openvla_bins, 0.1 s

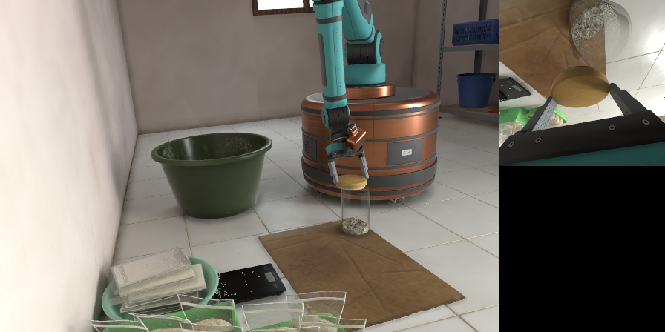R 339 39 1244, 18 96 -20, 97 -13 21, 98. Camera 648, -7 -96 -28

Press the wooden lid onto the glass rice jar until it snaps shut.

134 126 140 127 119 125 204
